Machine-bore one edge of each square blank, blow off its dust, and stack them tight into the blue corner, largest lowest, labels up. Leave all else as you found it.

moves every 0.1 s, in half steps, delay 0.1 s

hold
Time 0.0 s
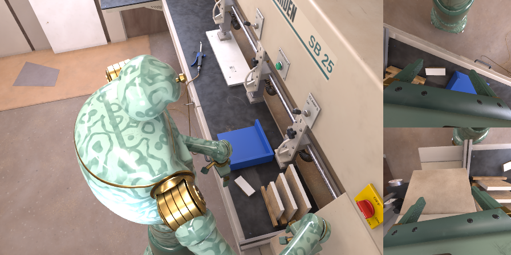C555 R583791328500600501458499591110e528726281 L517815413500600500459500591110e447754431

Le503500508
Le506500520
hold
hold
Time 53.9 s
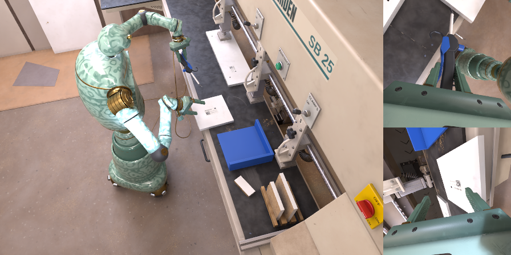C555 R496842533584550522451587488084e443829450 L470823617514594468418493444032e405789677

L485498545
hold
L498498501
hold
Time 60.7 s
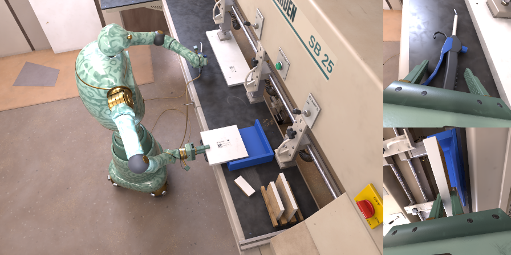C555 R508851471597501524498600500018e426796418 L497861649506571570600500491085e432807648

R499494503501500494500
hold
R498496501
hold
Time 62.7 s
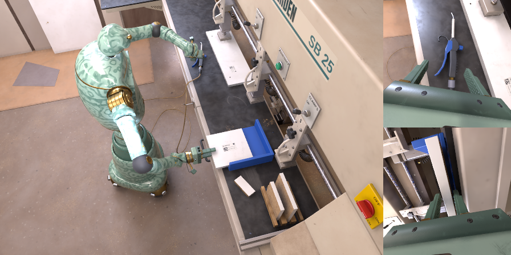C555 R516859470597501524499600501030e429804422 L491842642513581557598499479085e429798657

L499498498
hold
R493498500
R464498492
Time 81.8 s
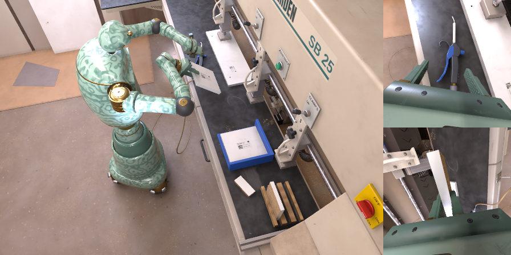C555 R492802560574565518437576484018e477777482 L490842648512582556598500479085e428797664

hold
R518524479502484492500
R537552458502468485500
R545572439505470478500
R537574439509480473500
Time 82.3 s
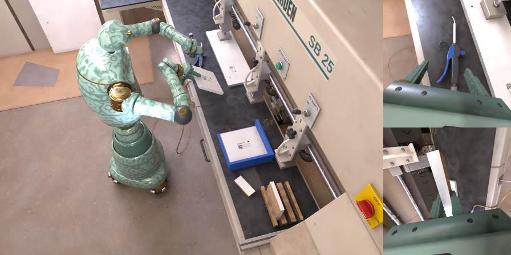C555 R497809555574559531445580477018e470794466 L490842648512582556598500479085e428797665

R523578446513492468500
R511582450515500467500
R499586453513506468500
R490588457511512469500e447554472
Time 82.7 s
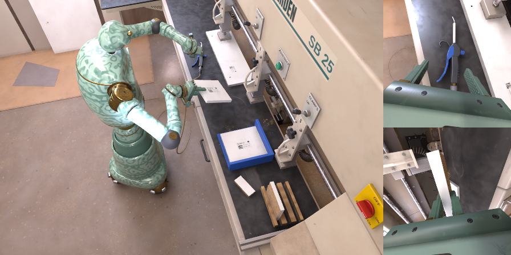C555 R502823546582541540463591483018e458804451 L490842648512582556598500479085e428797665

R477586463511516469500
R469584470511516469500
R461580472510516470500
R461576475508516471500
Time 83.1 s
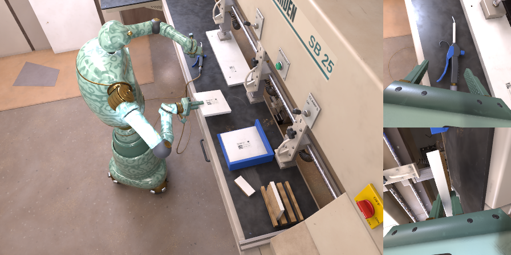C555 R499842538593518533483598494018e447817448 L490842648512582556598500479085e428797664

R468566482508512479500
R478556490506506487500e479534520
R489544497
R496536500
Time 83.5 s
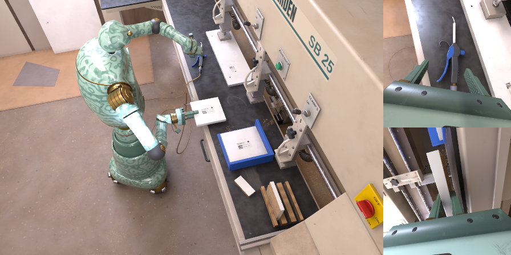C555 R492858534597501525498600501018e439829453 L490842648512582556598500479085e428797664

R499520498499500498500
R499506498499500498514
hold
hold
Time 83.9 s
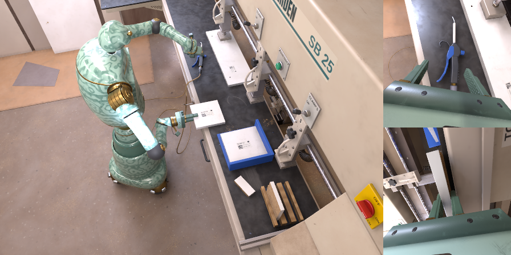C555 R492862533597501525499600500023e439830454 L490842648512582556598500479085e428797664

hold
hold
hold
R464498492
R437496485496500500506
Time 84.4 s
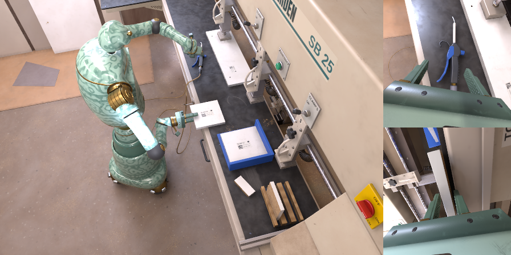C555 R490862533597501525499600501032e438831453 L490842648512582556598500479085e428797664

R442494487475498497500
R470494493448494492507e509484487
R487496499434492492500e522478491
R492496498428490491507e524476492
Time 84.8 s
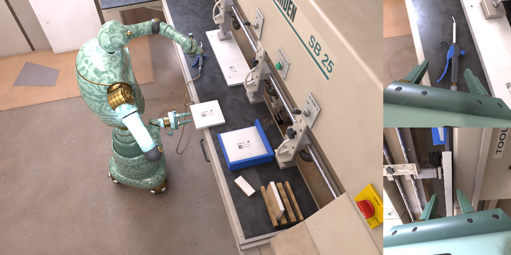C555 R481861531596506527503595470045e437828450 L490842648512582556598500479085e428797664

R490494499428490491500
R490494499428490491507
R492494498428490491500e523480500
R493494497428490491507
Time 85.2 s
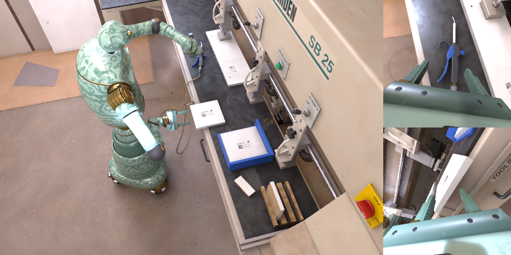C555 R479860531595514529512567427059e441824449 L490842648512582556598500479085e428797664

R493494497428490491500
R492494498426490492506
R492494498426492492500e519492512
R493494497433492490500
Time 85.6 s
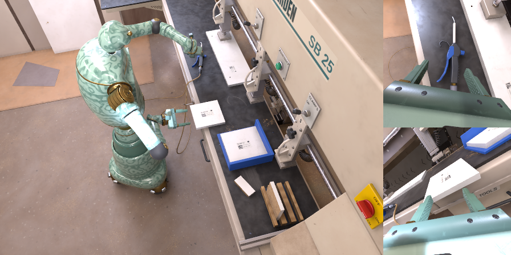C555 R478859530594522527521526406072e444822449 L490842648512582556598500479085e428797664

R494496499458494493500
R497500499485498498500
hold
hold
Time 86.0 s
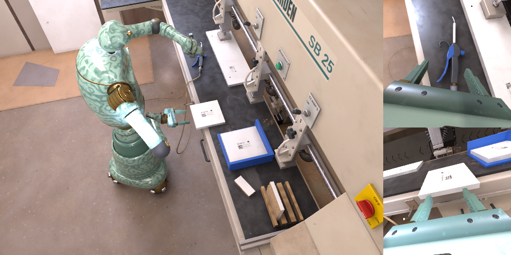C555 R477859530594525524524501403072e446821451 L490842648512582556598500479085e428797664

R529508505
R561516514499502503500
R584512521498500508500
R590504524496498517500e548460520
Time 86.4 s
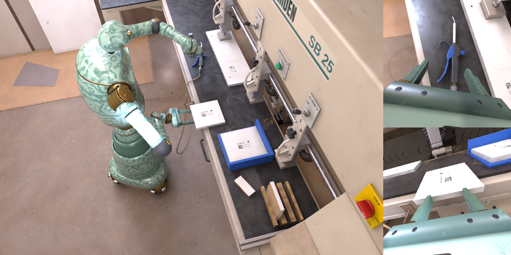C555 R488861533593528523524501403072e450819454 L490842648512582556598500479085e428797664

R598500524495498522500e553450521
R599498526493500523500e550450523
R598498524495500522500e543454527
R598498524497500521500
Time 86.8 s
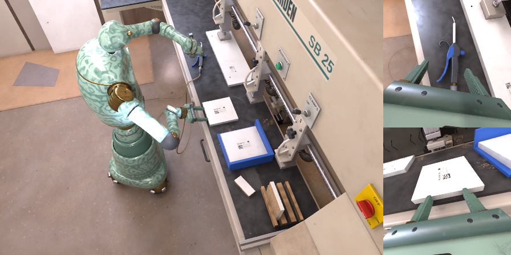C555 R506861537589541522524500403072e459812457 L490842648512582556598500479085e428797664

R596500522496500517500
R598500524496500512500
R598500524
R598500524499500503500
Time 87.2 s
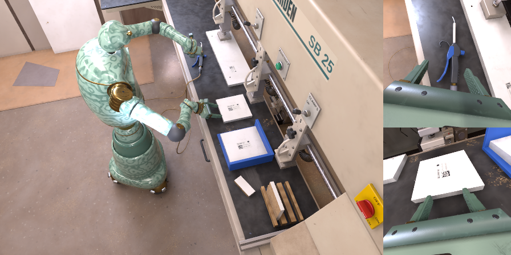C555 R527861542584550521524500403072e466804465 L490842648512582556598500479085e428797664

R598500524
R595500523e524484558
R569500516
R544500510
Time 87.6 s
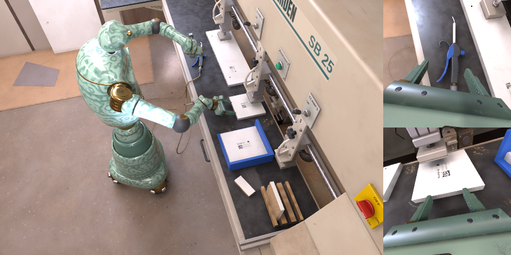C555 R547861547583551521524501403072e472801476 L490842648512582556598500479085e428797664

R532500506
R528502506
R517502504
R506502501
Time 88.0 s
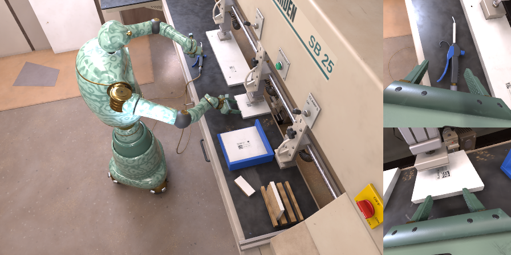C555 R553861549583551521524501403071e473800482 L490841648513582556598500479085e428797664

hold
hold
R471476492500500500460
R439446486501500497460
R439414489505506490460
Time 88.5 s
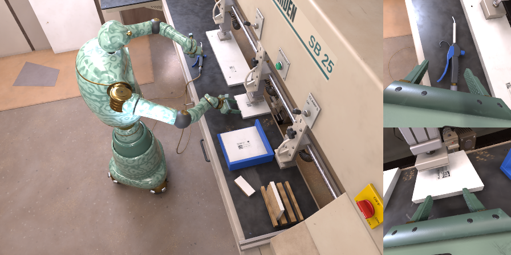C555 R551860548583551521524500403066e473799480 L490842648512582556598500479085e428797664

R460394497510510482484
R480386503511512479500e500476481
R489382505511514479500e505474492
R492378505509514480500e506472499
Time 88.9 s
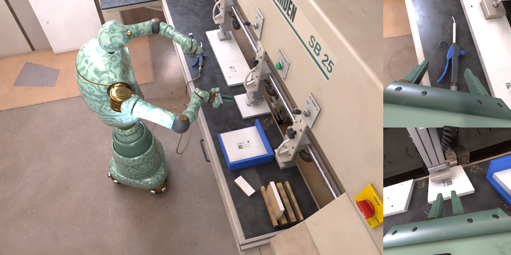C555 R542837547590540518518504402020e472793471 L490842648512582556598500479085e428797664

R490380504507512484495
R490382504504512488500
R493384504504510491496
R493384504504508491500
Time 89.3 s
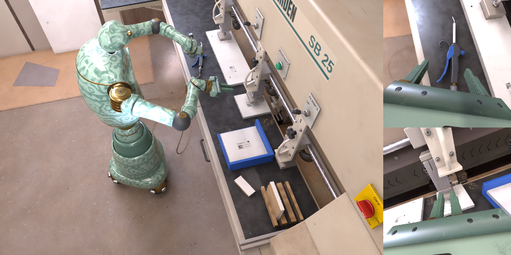C555 R541812548595530512510507401010e474787471 L490842648512582556598500479085e428797664

R495384503502506492500e507454507
R495384503499502491500e506448506
R497384502499500491497e503448505
R497386502499500491500e501452506
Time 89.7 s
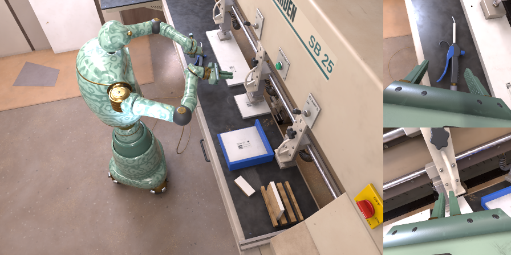C555 R540791549597524509508507401011e475779472 L490842648512582556598500479085e428797664

R498384504499498491495e500450507
R499384503499496491500e497448502
R499386503499494491500e493448497
R499386503498492489500
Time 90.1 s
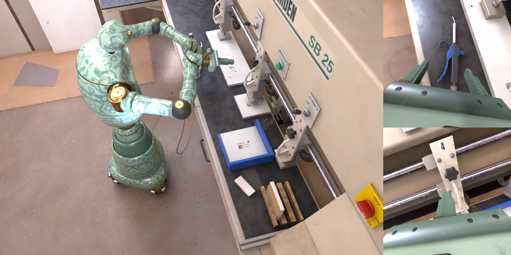C555 R540764550598518511510506401000e474766473 L490842648512582556598500479085e428797664

R499382503499492487500
R502382503499490484500
R502384503498490482500
R504384502500490481500
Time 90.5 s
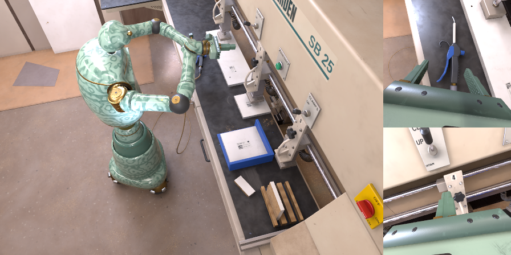C555 R540743550598510516516504401000e473759473 L490842648512582556598500479085e428797664

R504382502501492478500
R504380500502492477500
R508386502501494476500
R528414506502496477500
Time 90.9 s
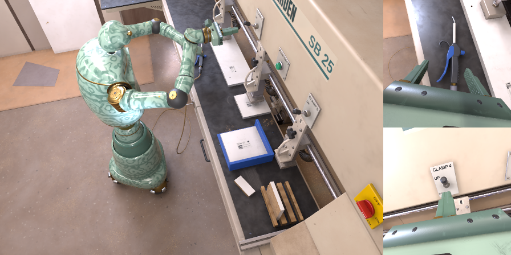C555 R541718551597496522522501402000e471751475 L490842648512582556598500479085e428797664

R547448511503498482500
R551498513
R541536510
R521558503
